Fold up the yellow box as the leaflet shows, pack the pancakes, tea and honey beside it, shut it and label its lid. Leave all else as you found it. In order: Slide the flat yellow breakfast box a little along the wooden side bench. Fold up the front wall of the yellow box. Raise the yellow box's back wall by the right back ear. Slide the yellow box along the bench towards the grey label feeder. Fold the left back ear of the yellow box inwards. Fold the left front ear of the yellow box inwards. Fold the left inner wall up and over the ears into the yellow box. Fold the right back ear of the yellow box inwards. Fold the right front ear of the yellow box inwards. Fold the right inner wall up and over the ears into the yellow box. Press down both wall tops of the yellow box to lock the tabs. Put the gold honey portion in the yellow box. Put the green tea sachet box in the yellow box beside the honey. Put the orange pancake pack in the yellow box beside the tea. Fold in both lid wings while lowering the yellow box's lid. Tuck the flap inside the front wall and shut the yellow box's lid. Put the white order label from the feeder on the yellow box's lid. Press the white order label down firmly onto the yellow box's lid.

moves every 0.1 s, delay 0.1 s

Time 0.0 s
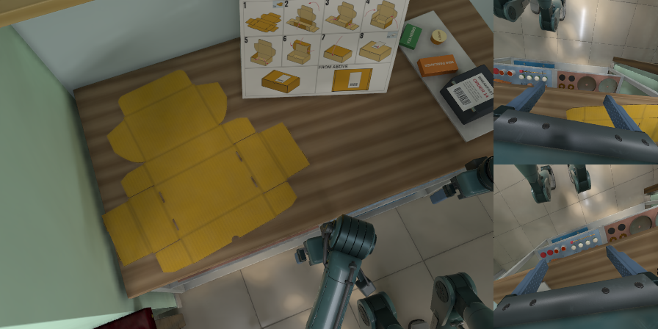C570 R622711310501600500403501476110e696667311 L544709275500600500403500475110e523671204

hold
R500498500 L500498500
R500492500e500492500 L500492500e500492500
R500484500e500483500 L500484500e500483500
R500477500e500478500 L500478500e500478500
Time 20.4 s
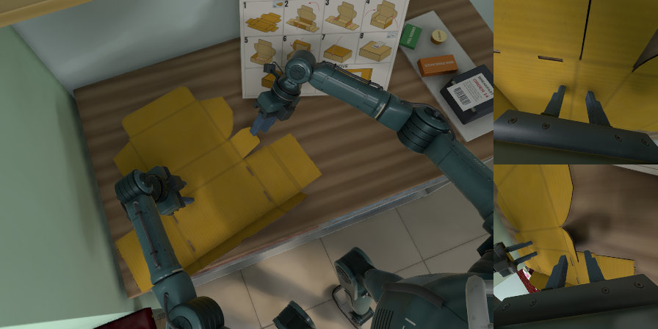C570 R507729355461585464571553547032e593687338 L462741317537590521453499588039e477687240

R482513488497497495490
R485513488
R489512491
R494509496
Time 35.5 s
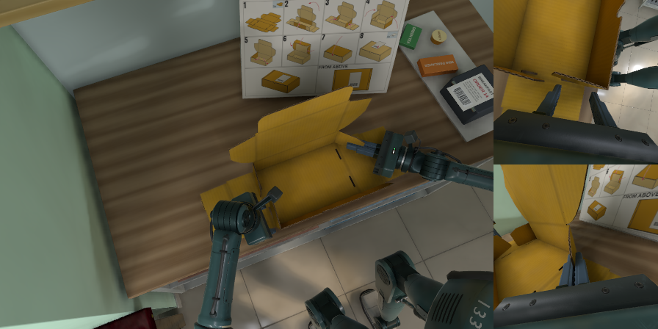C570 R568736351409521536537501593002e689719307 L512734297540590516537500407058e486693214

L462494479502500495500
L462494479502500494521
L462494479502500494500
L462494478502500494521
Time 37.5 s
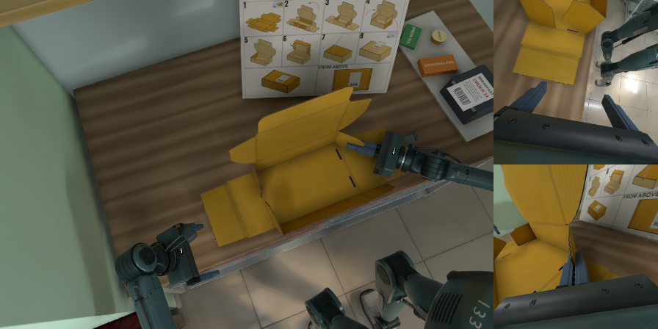C570 R568736351409521536538501593002e689719307 L479730279555580522537500407104e484684200

R502494501499500506500 L504520501502500496500e501506502
R502495501499500506500 L506519502502500496500e502506501
L515513506e502505500
L523504509
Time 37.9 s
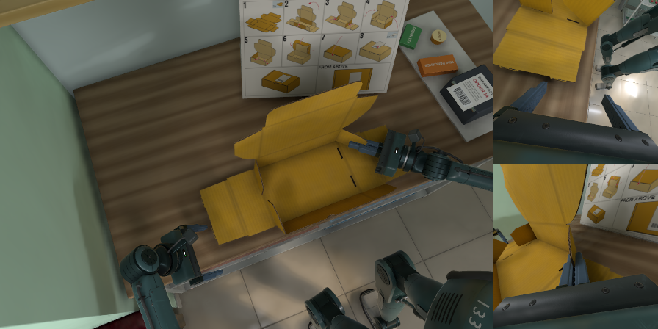C570 R569734351408516536538505593002e690720306 L481738280559577524537500407104e485687202

R499502500501500500500 L520493508503500501500
R497504498502499498500 L515484506507500502500
R496504498502499497500 L515478506509500503500
R497505499502500496500 L518475507510500504500
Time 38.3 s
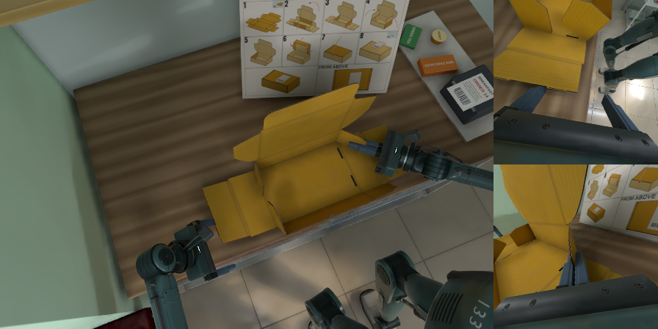C570 R569735351409519536537503593002e690719307 L489734283557577529538507408104e485686198

R498505500502500498500 L522475510511500505500
R499505500 L526478511511500506500
L532480514509499507500
L538483517508498508500
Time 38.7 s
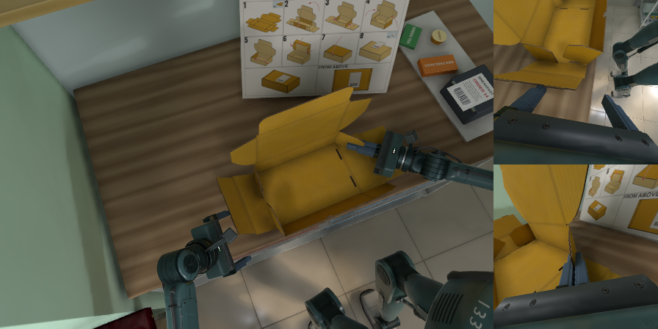C570 R568736351409521536537501593002e689718308 L499723287551576541537524410104e485680191

L540489519507496509500
L540496518506495510503
L537504516506494514500
L532509515505493518493
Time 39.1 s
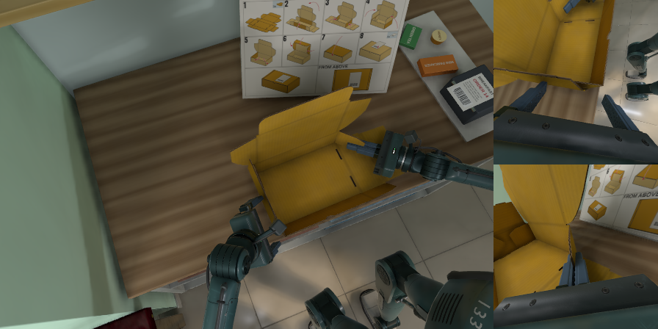C570 R568736351409521536537501593002e689718308 L516720295536578551538538416107e485680192

L522508516504494519500
L512506518503496518484
L502504522501498511500
L497503524499500504496
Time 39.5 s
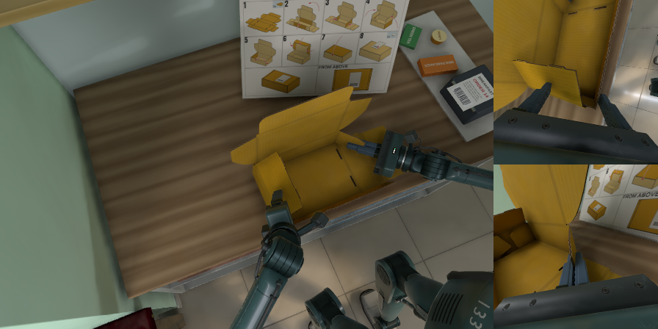C570 R568736351409521536538501593002e689718308 L525723301510581558532552421088e486689202

L497506517495501502500
L501510509491502503497
L506517505486503506500e504506534
L509520505484503508500
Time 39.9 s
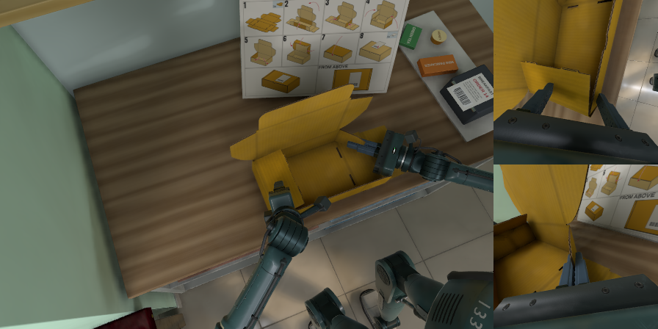C570 R568736352410521539540501592002e689720307 L525724307507586550528546416082e487694213

L506515503489502506500
hold
hold
hold
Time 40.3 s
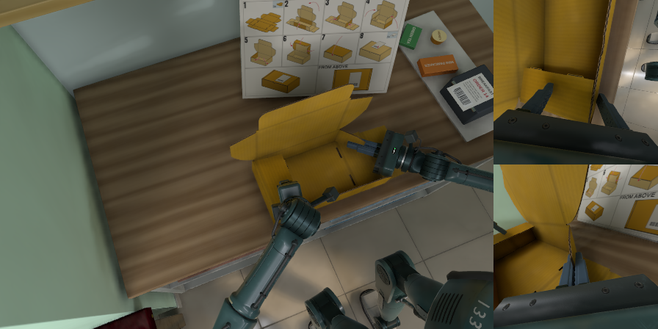C570 R568736352410521538540501592002e689720307 L527728308501592539523538410082e489696224

L500509500495501501500
L501514500492501502500
L500519500490501502500
L498520497489502501512
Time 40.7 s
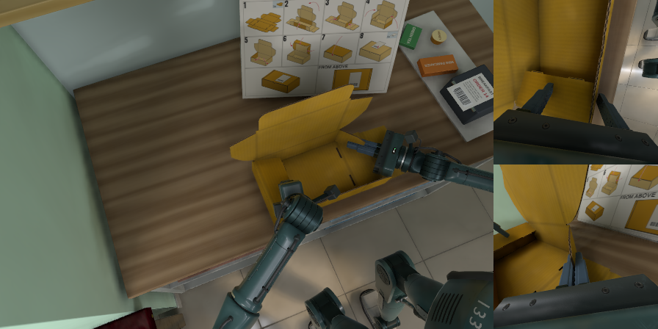C570 R568736351410521538539501592002e689720307 L528731308499594533522533408082e490696227

L497515491491505501500
L496508485493510501520
L488503484494526504500
L480501488495542507500
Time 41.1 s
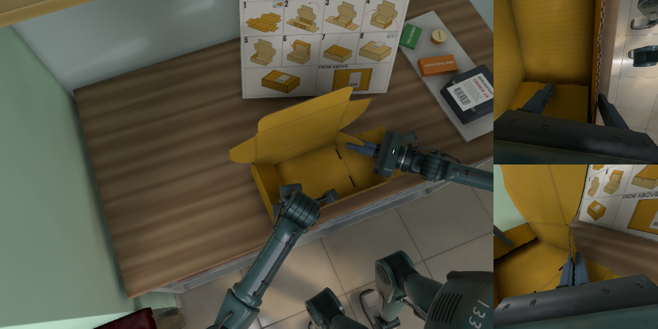C570 R568736351409521537538501592002e689719307 L527735304501597523509523403083e490697228

L475500497497551510500
L475500505499553511496
L478499514501554512500
L483498520502551513477
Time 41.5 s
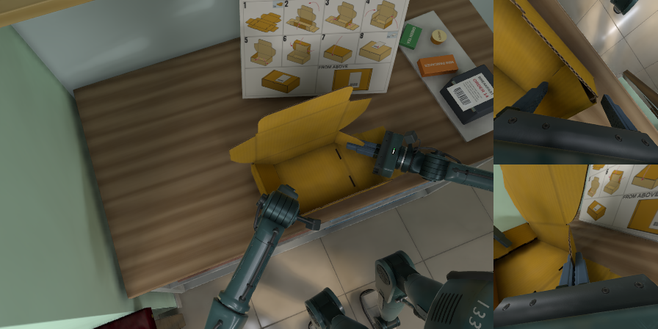C570 R568736351409521537538501592002e689719307 L517735304502598521437517425096e487691224

L490498522506537512500e499493507
L496500522509520510479
L500500520509508507500
L502501519509501505481
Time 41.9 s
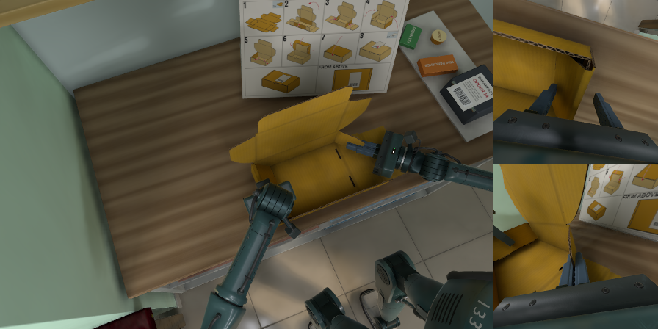C570 R568736351409521537538501592002e689719307 L514734313497595531407509463064e486688227

L501502517508499503500
L501504514507499503486
L499508509505499504500
L497512504504499504490
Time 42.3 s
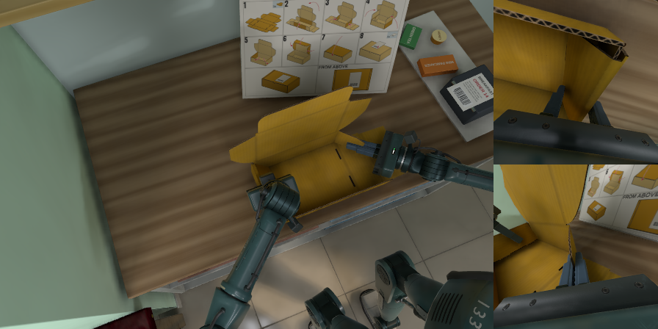C570 R568736351409521537538501592002e689719307 L514735320492591541407509464040e487690229

L496512500
L498511499501500500489
L496507499500500499500
L496506498500501498490
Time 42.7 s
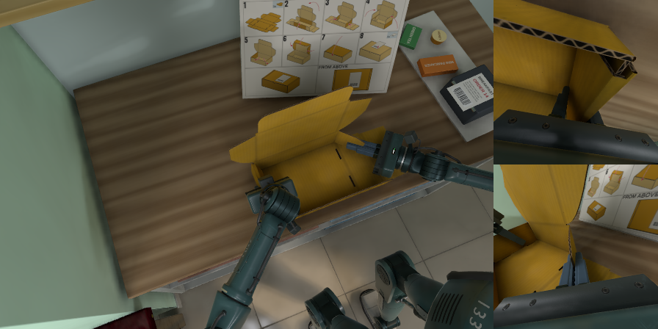C570 R568736351409521537538501592002e689719307 L513738320490589544407507463023e488692227

L496506498500501499490
L497505499499500500492
L498505499498500502493
L498505499497500503494
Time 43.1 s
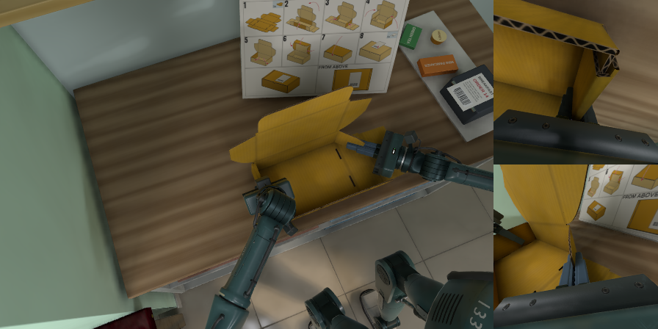C570 R568736351410521537538501592002e689719307 L511738319490589544407508463011e487692226

L497505499497500505495
L498505499497501505500
L498504499497501504500
hold
